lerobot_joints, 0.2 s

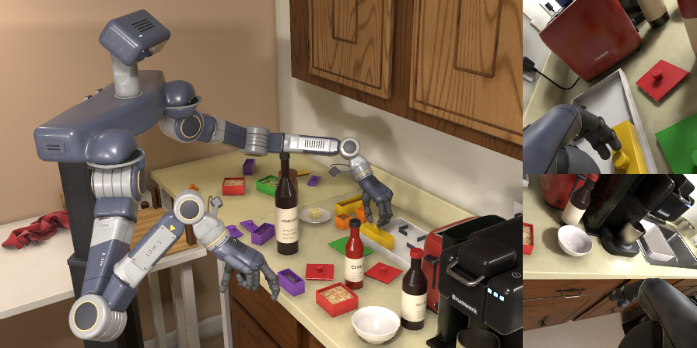R joints 82 42 -74 135 39 -98 26, 379 -255 200, 0 0 -100, 100 0 0, 96, tips 15 -12 123, 23 106 124, 6 106 125, -10 40 66, -22 39 60. L joints 50 65 -73 49 90 -57 -51, 632 345 79, 4 -3 -100, -80 60 -5, 25, tips 15 -26 125, 25 -67 126, 5 -65 126, -10 -43 56, -22 -42 51. Torso joints 723. Base. Camera 691 -1377 971, -21 90 -39, 98 21 -5
{"right_j1.pos": 81.5, "right_j2.pos": 42.3, "right_j3.pos": -73.9, "right_j4.pos": 134.8, "right_j5.pos": 38.7, "right_j6.pos": -98.3, "right_j7.pos": 25.5, "right_grip.pos": 100, "right_thumb_x.pos": 15.0, "right_thumb_y.pos": -12.3, "right_thumb_z.pos": 123.0, "right_index_x.pos": 23.2, "right_index_y.pos": 105.5, "right_index_z.pos": 124.3, "right_middle_x.pos": 6.1, "right_middle_y.pos": 106.3, "right_middle_z.pos": 125.3, "right_ring_x.pos": -9.8, "right_ring_y.pos": 40.2, "right_ring_z.pos": 66.3, "right_little_x.pos": -21.5, "right_little_y.pos": 38.6, "right_little_z.pos": 59.9, "left_j1.pos": 49.9, "left_j2.pos": 64.9, "left_j3.pos": -72.9, "left_j4.pos": 48.8, "left_j5.pos": 90.1, "left_j6.pos": -56.7, "left_j7.pos": -51.4, "left_grip.pos": 26, "left_thumb_x.pos": 14.9, "left_thumb_y.pos": -26.0, "left_thumb_z.pos": 124.7, "left_index_x.pos": 24.8, "left_index_y.pos": -66.5, "left_index_z.pos": 126.1, "left_middle_x.pos": 5.5, "left_middle_y.pos": -65.5, "left_middle_z.pos": 125.9, "left_ring_x.pos": -10.2, "left_ring_y.pos": -42.7, "left_ring_z.pos": 56.1, "left_little_x.pos": -21.9, "left_little_y.pos": -42.0, "left_little_z.pos": 51.2, "t1.pos": 723.0, "forward.pos": 0.0, "left.pos": 0.0, "turn_left.pos": 0.0}

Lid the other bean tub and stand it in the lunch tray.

{"right_j1.pos": 81.5, "right_j2.pos": 42.3, "right_j3.pos": -73.9, "right_j4.pos": 134.9, "right_j5.pos": 38.7, "right_j6.pos": -98.4, "right_j7.pos": 25.6, "right_grip.pos": 100, "right_thumb_x.pos": 14.9, "right_thumb_y.pos": -12.0, "right_thumb_z.pos": 123.1, "right_index_x.pos": 23.1, "right_index_y.pos": 105.6, "right_index_z.pos": 124.3, "right_middle_x.pos": 5.9, "right_middle_y.pos": 106.3, "right_middle_z.pos": 125.3, "right_ring_x.pos": -9.8, "right_ring_y.pos": 40.2, "right_ring_z.pos": 66.2, "right_little_x.pos": -21.3, "right_little_y.pos": 38.6, "right_little_z.pos": 59.8, "left_j1.pos": 54.9, "left_j2.pos": 64.9, "left_j3.pos": -72.8, "left_j4.pos": 53.0, "left_j5.pos": 88.3, "left_j6.pos": -57.1, "left_j7.pos": -47.5, "left_grip.pos": 23, "left_thumb_x.pos": 15.0, "left_thumb_y.pos": -28.2, "left_thumb_z.pos": 124.3, "left_index_x.pos": 23.8, "left_index_y.pos": -65.5, "left_index_z.pos": 125.1, "left_middle_x.pos": 5.5, "left_middle_y.pos": -65.3, "left_middle_z.pos": 125.8, "left_ring_x.pos": -10.2, "left_ring_y.pos": -41.7, "left_ring_z.pos": 60.1, "left_little_x.pos": -21.9, "left_little_y.pos": -41.0, "left_little_z.pos": 53.2, "t1.pos": 722.9, "forward.pos": 0.0, "left.pos": 0.0, "turn_left.pos": 0.0}
